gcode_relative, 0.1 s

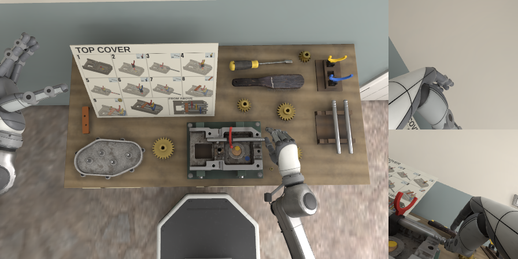R 472 -181 80, 68 28 -67, 70 -1 71, 11, tips 15 31 135, 16 70 136, 7 47 80, -11 44 71. L 548 348 510, 60 -80 9, -80 -60 3, 104, tips 9 10 133, 25 -112 135, 7 -113 135, -11 -113 131. Base. Camera 318 53 1051, 18 1 -98, -1 -100 -1

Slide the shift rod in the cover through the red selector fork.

T1 G91 G1 X-0.1 Y-1.5 Z1.3 A0.0 B0.0 C0.0 S10.7
